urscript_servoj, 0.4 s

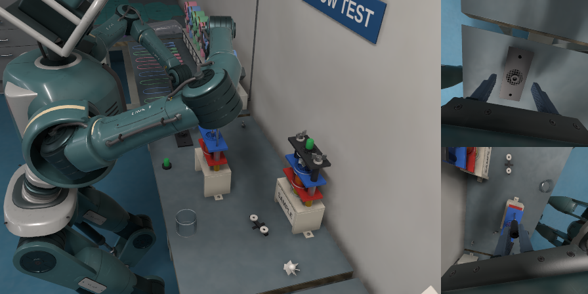R joints 119 23 -95 100 -63 92 -44, 398 -48 293, 0 0 -100, -87 -50 0, 17. L joints 104 62 -125 125 -99 70 -28, 353 269 45, 0 5 -100, 100 -2 0, 74. Torso joints 327. Base. Camera 159 -887 790, 23 78 -58, 96 -27 3
servoj([2.0792, 0.4090, -1.6665, 1.7439, -1.0946, 1.6006, -0.7767]) # right
rq_move(216) # right
servoj([1.8139, 1.0796, -2.1811, 2.1824, -1.7343, 1.2282, -0.4892]) # left
rq_move(84) # left
set_torso([0.327])
set_base([0.000, 0.000, 0.0000])

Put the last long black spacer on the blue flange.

servoj([2.0634, 0.4117, -1.6754, 1.7601, -1.1112, 1.5832, -0.7686]) # right
rq_move(255) # right
set_base([0.000, 0.000, 0.0001])
